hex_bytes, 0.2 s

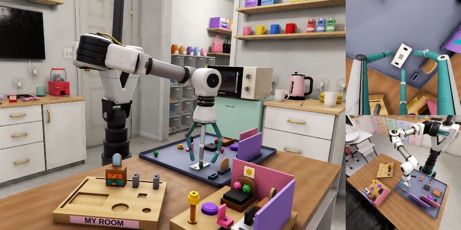R 118 343 891, 0 100 0, 75 0 -66, 70, tips 0 -41 199, 36 21 199, -36 20 199. Base. Camera 374, 1 20 98, 100 -3 0

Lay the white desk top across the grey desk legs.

7FD7FC86A800800800991800800800800800800800800800800800800
